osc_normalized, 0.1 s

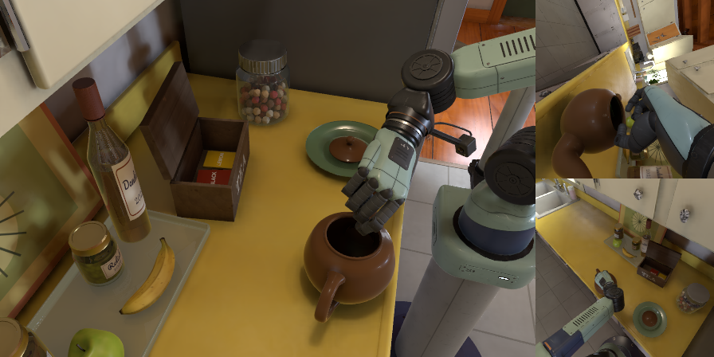R 303 -294 1039, 32 -48 -82, 95 16 27, 14, tips 17 26 107, 17 68 108, 7 43 75, -10 40 66, -21 39 59. Camera 736 -294 1527, -69 -21 -69, -29 96 -1

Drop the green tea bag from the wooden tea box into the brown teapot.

[-0.003, 0.005, 0.075, 0.000, 0.000, 0.000, 0.56, -0.009, -0.050, 0.003, -0.006, 0.044, 0.000, 0.000, 0.000, 0.000, 0.000, 0.000, 0.000, 0.000, 0.000, 0.000]
